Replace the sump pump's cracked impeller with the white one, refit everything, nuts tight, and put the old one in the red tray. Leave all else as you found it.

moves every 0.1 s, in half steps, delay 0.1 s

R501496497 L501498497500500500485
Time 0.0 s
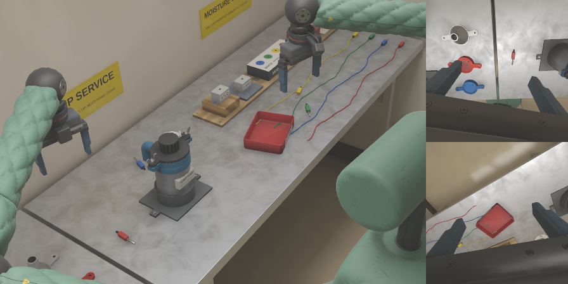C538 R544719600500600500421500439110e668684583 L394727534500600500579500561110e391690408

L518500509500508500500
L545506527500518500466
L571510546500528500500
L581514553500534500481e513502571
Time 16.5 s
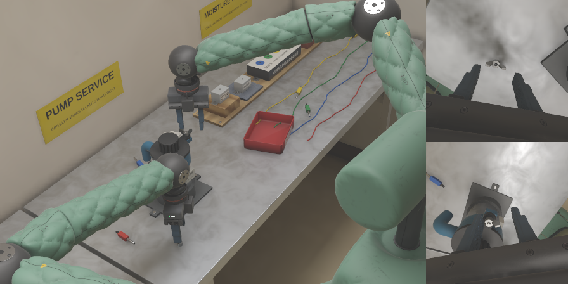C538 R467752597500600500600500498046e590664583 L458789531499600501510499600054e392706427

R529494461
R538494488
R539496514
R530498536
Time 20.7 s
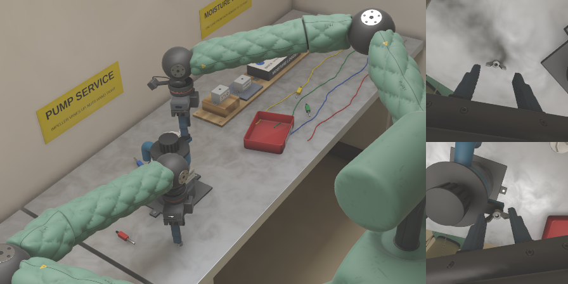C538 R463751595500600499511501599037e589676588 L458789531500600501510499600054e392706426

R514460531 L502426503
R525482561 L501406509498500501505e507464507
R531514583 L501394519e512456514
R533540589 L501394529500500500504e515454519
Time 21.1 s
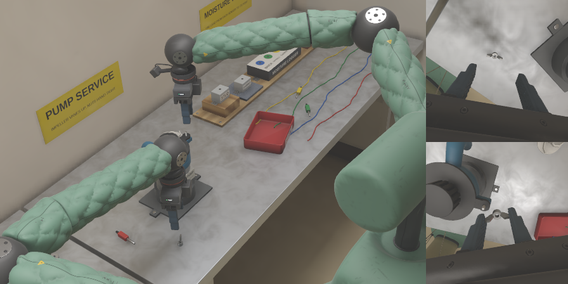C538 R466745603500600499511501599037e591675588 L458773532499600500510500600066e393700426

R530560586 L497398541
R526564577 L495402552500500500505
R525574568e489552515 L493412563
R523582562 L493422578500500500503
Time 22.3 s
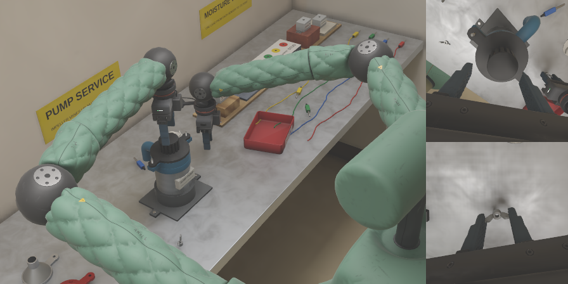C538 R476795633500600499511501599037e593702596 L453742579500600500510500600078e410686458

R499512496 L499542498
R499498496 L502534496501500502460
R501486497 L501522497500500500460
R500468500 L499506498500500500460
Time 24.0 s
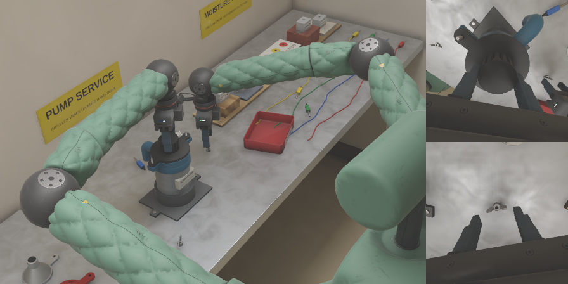C538 R475789632500600499511501599054e593700596 L453751580499600500510500600055e410691460

hold
hold
R499476496502510499500 L498482497
R498454494502524499496 L498466497
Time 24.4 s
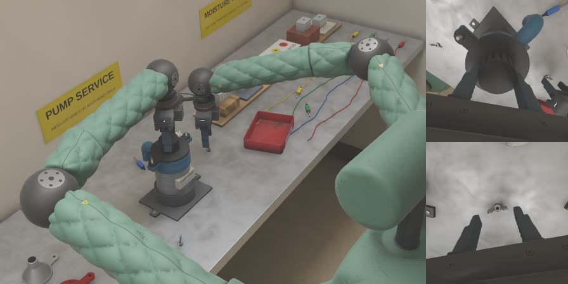C538 R475789632500600499511501599054e593700596 L453751580500600500510500600055e410691460

R496420488501540502500 L501452497
R494402480500552500493e484458487 L499450491
R486390466500560500500e476446483 L493450466e494484480
R477390450500564500500 L484452435e478484454
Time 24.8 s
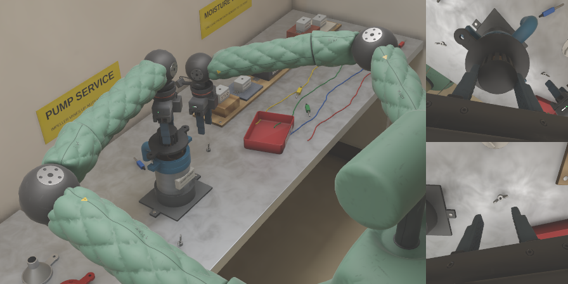C538 R474773630500600500541500591047e594692594 L452743579499600500510500600055e411688460

R473398433500566500500 L476458412e467492435
R468408422499566498495 L475470401e463500426
R462424414499568498500 L474480396e462506421
R458432405499568498500 L474486396e463506416
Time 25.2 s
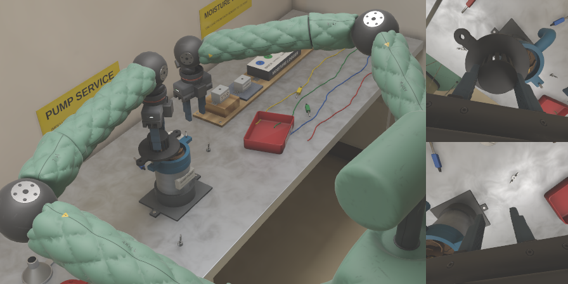C538 R468753616500600500578501562042e592678589 L448736561499600501510500600055e404683445

R457444399500568500500 L473488395
R457452396500566500500 L474488396
R457468396500564500500 L474492396
R458484400500562500500 L475498398e474518411
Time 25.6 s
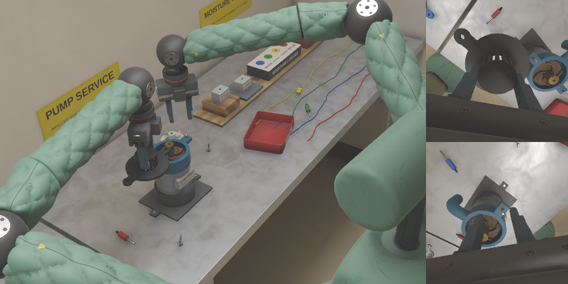C538 R459742595500600500598500518042e585666583 L442734540499600500510500600055e396684424

R466510419500554500500 L477504404e478516413
R479530442498544501500 L480510414
R491534472498530501500 L489516442
R500530493498520501500 L497520468
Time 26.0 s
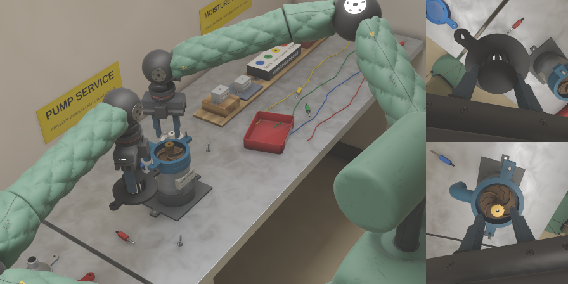C538 R452745580500600500598500482042e577660577 L437736521500600500510500600055e392686405

R503516501500510500500 L500512486
R504504499500504500500
hold
hold
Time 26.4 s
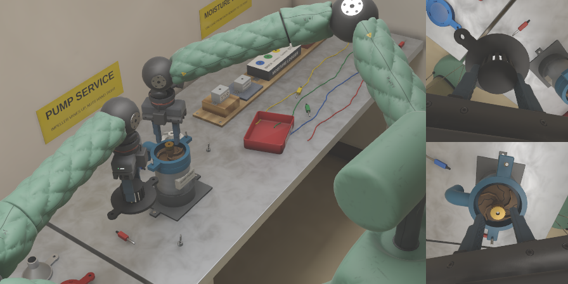C538 R452749580500600500597500476042e575661577 L436739518500600500510500600055e391689400

hold
R503496501
R504496502
R505496504 L504496502
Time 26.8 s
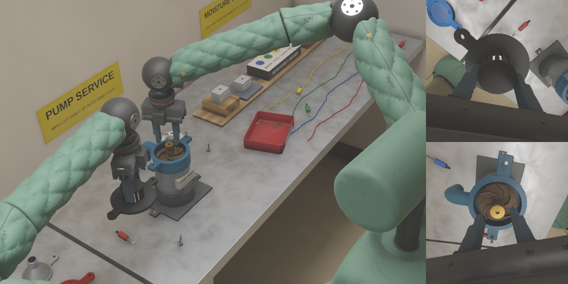C538 R452749579500600500597500476042e575661577 L436738518500600500510500600055e391689400

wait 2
R504498499
hold
R503500501
R503510501e480514499
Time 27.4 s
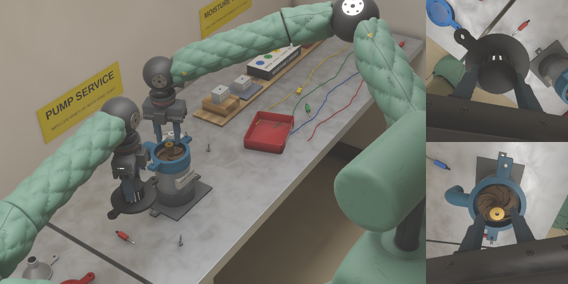C538 R452749580500600500597500476042e576661577 L436738518500600500510500600055e391689400

R503518498
R503520498
R504516499
R503508501
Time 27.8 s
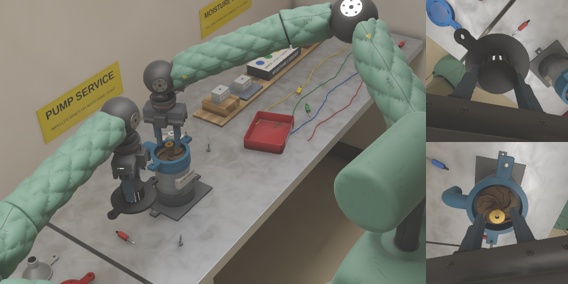C538 R452752580500600500597500476042e575661577 L436738518500600500510500600055e391689400

hold
hold
R503496498500500500460
R503496498500500500460
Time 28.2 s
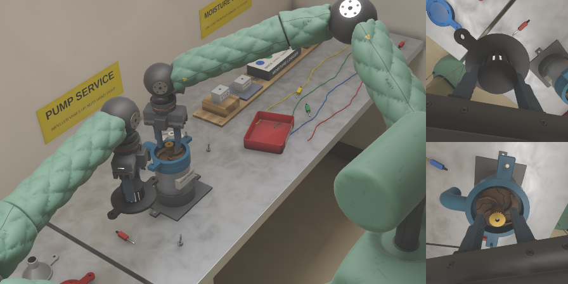C538 R452754580500600500597500476042e575662577 L436738518500600500510500600055e391689400

R503498501500500500460
R503498501500500500475
hold
hold
R503498501500486500500
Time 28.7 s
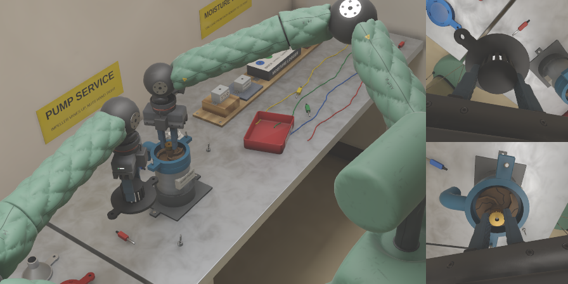C538 R452754580500600500597500476022e574662577 L436738518500600500510500600055e391689400

R503498501500444500500
R503498501500406500500
R503498501500386500500e495552525
R503498501500384500500
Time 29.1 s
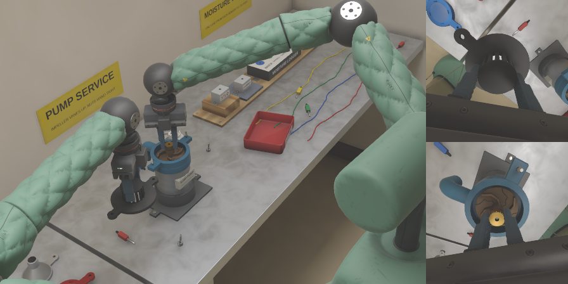C538 R452754580500600500599500511022e576666579 L436738518500600500510500600055e391689400

R503498501498384501500
R503498501498382501500e494550519
R503498501500384500500
R503498501501396502500
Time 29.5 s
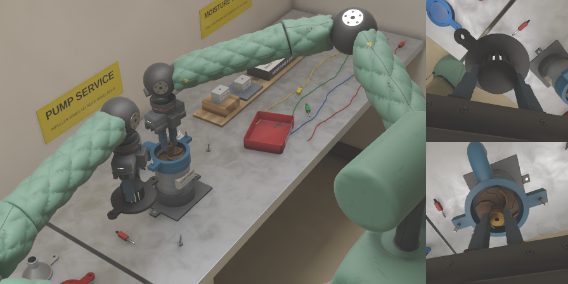C538 R452754580500600500560500580022e577673584 L436738518500600500510500600055e391689400

R503498501498440501500
hold
R503498501500496500500
hold
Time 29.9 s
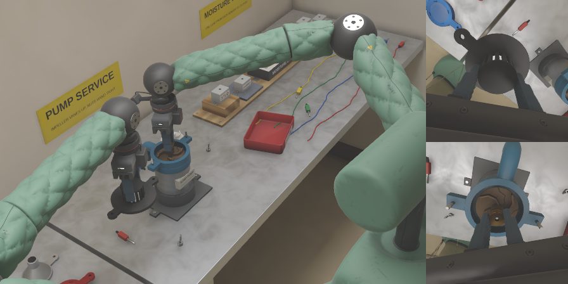C538 R452754580500600500516500599022e578678586 L436738518500600500510500600055e391689400

hold
R503498501500500500511
hold
hold
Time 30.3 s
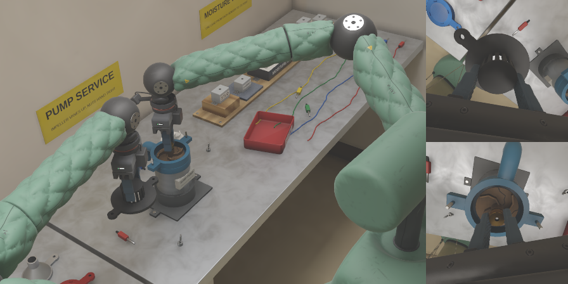C538 R452754580500600500515500599026e578678586 L436738518500600500510500600055e391689400

hold
R502494496
R496494491
R489496488
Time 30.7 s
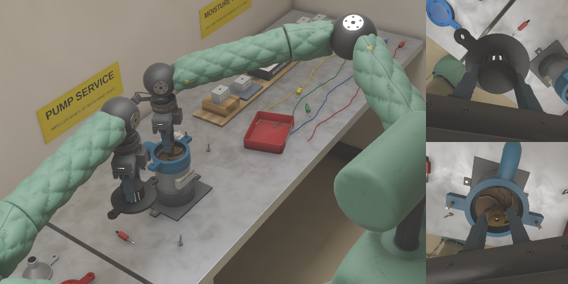C538 R452754580500600500515500599033e578678586 L436738518500600500510500600055e391689400

R482498491
R478498493
R480498482
R488496472
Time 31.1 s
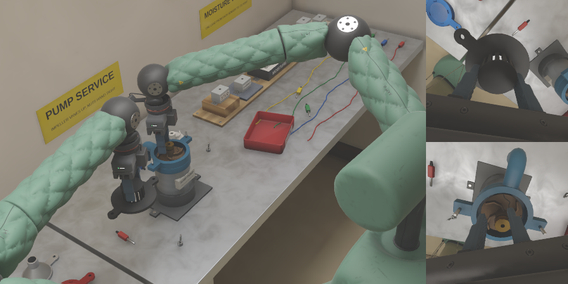C538 R448754579501600500515500599034e574678584 L436738518500600500510500600055e391689400

R498496465
R508496465e488504496
R519496475498502501500e497502499
R527496483
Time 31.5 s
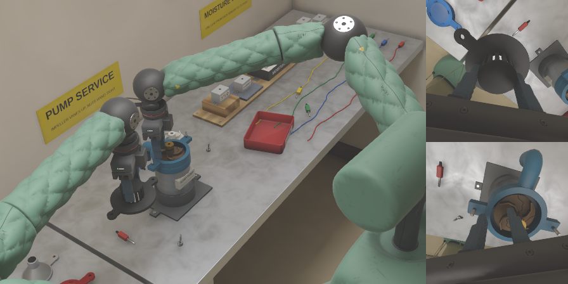C538 R446753572500600500515500599033e572677583 L436738518500600500510500600055e391689400

R534498493
R536498499
R536498502
R533498509
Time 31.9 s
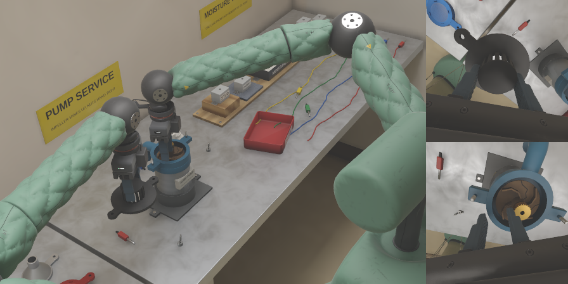C538 R452753570499600499515501599032e576676584 L436738518500600500510500600055e391689401

R526498521
R519498531
R508498536
R496498529
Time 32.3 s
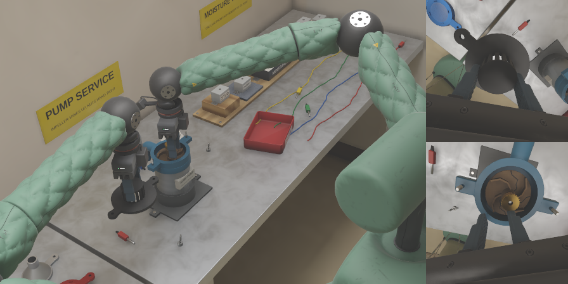C538 R457753574500600499516501599033e581676586 L436738518500600500510500600055e391689401

R485498520
R476498512
R472498505
R472496502
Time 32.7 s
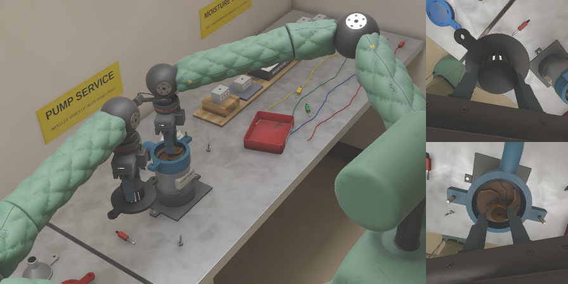C538 R453754578500600499516500599034e579677586 L436739518500600500510500600055e391689400

R474496498
R476496490
R484496480
R489496471
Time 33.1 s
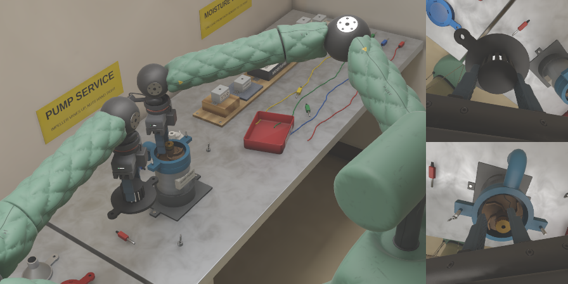C538 R447753578500600500516500599034e574678584 L436738518500600500510500600055e391689400

R499496464e478502493
R510496466
R521496478
R532496487
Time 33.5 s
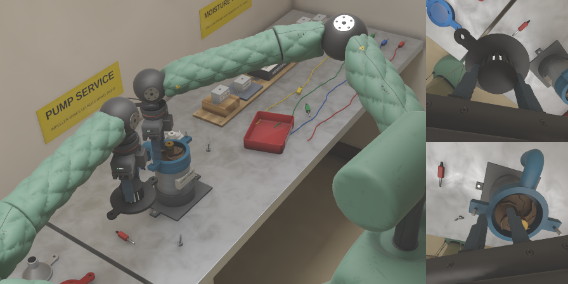C538 R446753572499600500515500599033e572676583 L436738518500600500510500600055e391688400

R535496495
R536496502
R534496503
R532496512
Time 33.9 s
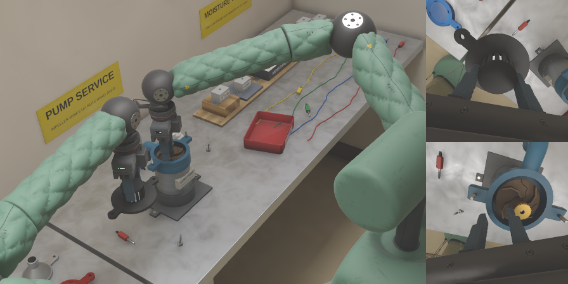C538 R452753570499600499515501599032e577676585 L436738518500600500510500600055e391688401

R532496522
R528496534
R514498541
R497498538
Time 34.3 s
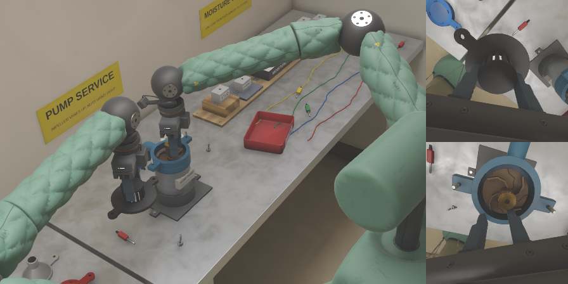C538 R458753575500600499516501599033e582676586 L436738518500600500510500600055e391689401

R477498526
R465496512
R477496502
hold
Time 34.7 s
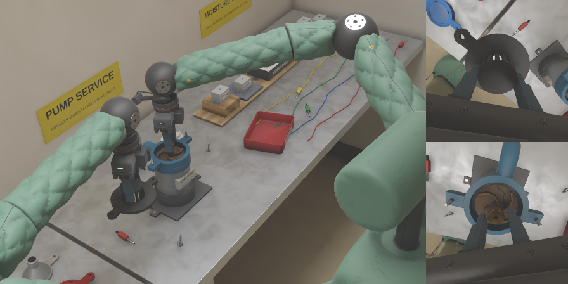C538 R452753580500600499516501599033e579678586 L436739518500600500510500600055e391689400

hold
hold
R503498501
hold
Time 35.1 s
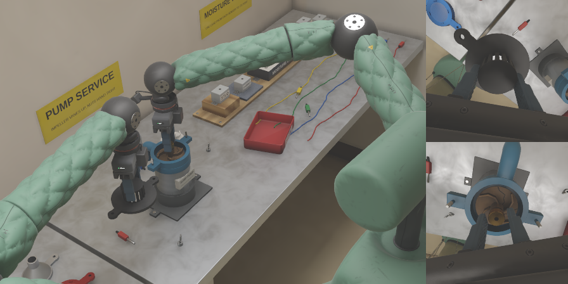C538 R452753580500600499516501599033e578678586 L436738518499600500510500600055e391689400

R499498498
R501498497
R502498499
hold
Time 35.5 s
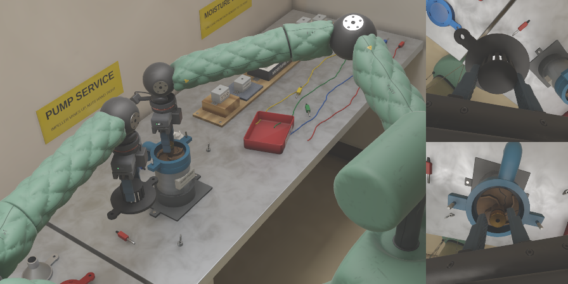C538 R452753580500600499516501599033e577678586 L436738518500600500510500600055e391689400

hold
R504498499500500500467
hold
hold
R502496499
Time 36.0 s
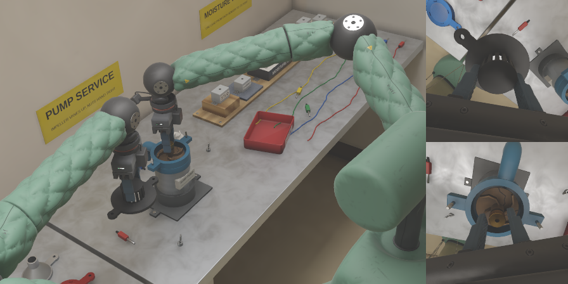C538 R452754580500600499516501599025e578678586 L436738518500600500510500600055e391689400

R502496499500498500500
R502496499501466502500e486514500
R502496499501422502500
R502496499500392500500
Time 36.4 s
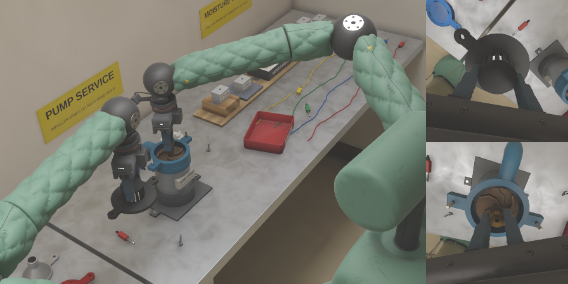C538 R452754580500600500508500600022e578678586 L436738518500600500510500600055e391689400

R502494499500384500500e488542511
R502494499501382502500
R502494499499384503500e488536508
R502494499498382501500
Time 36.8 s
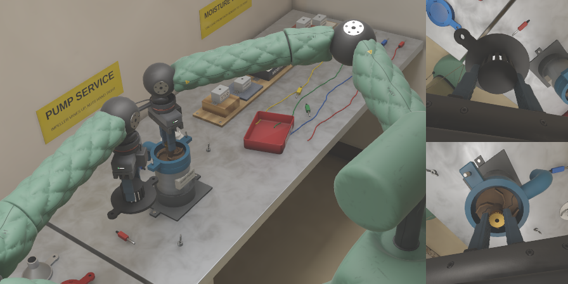C538 R452754580500600500435500576022e578684588 L436738518500600500510500600055e391689400

R502494499500382500500
R502494499501384502500e487534506
R500494500498384501500
R502496499498384501500
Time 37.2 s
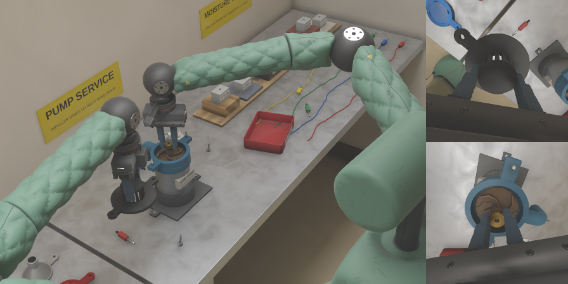C538 R452753580500600500400500502022e578689590 L436738518500600500510500600055e391689400

R503498501500384500500e488532504
R502496499501384502500
R502496499501386502500
R502494499500418500500e488520501
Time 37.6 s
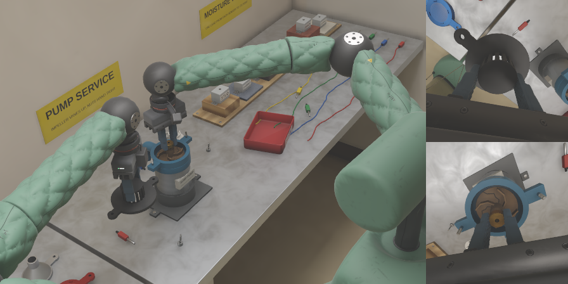C538 R452753580500600500432500427022e578694591 L436739518500600500510500600055e391689400

R500492500498462501500
hold
R502494499
hold
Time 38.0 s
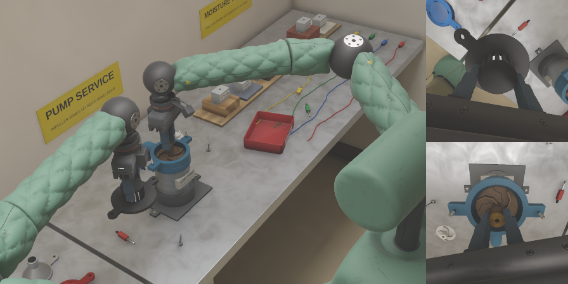C538 R452752580500600499463500407022e578695591 L436738518500600500510500600055e391689400

hold
R502476499
R507460500
R532456504
R566470510500502500500
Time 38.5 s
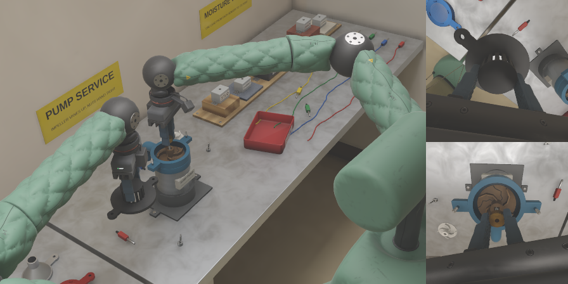C538 R452748580500600499463499407022e579693591 L436738518500600500510500600055e391689400

R589494516500504500500
R597520518500504500500e578516521
R595540517500504500500e577524520
R593546515e577528517
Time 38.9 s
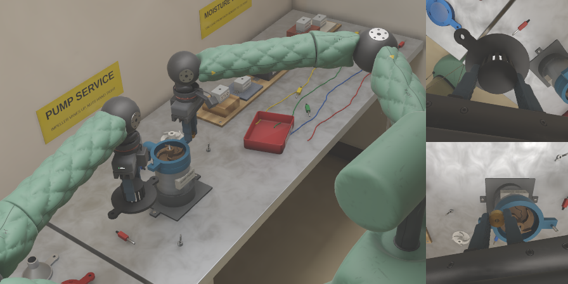C538 R470749583499600500461500408022e594693595 L436738518499600500510500600055e391689400

R590556513499504498500
R585562514
R577570512500504500500
R568576511500504500500
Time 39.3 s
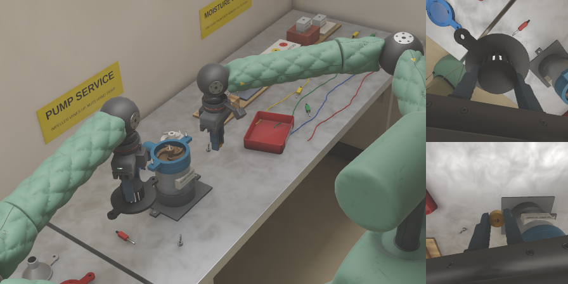C538 R488761586500600500459500409022e612699598 L436738518500600500510500600055e391689400

R558586511e539546507
R546590507500502500500e528542505
R532594504500504500500e511546505
R523596501e503550505
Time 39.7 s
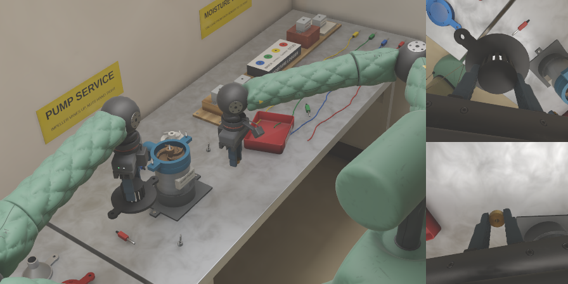C538 R499780588500600500457500410022e623707599 L436738518500600500510500600055e391689400

R513578501500502500500
R507562500
R503540498
R501526497501502502520
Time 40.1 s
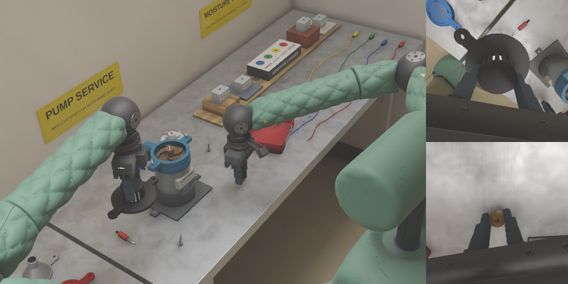C538 R501796589500600499455499411022e625715600 L436738518500600500510500600055e391689400

R501512497
R502504499500500500500
hold
hold
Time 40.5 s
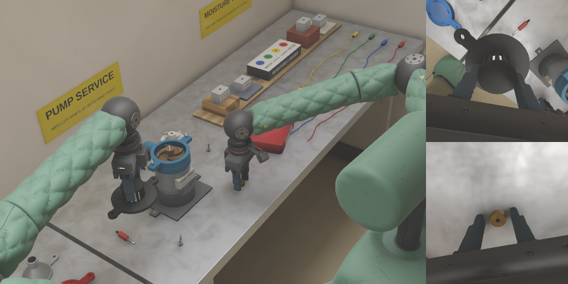C538 R501799588500600500455500411042e625717600 L436738518500600500510500600055e391689400

hold
hold
hold
R501494497
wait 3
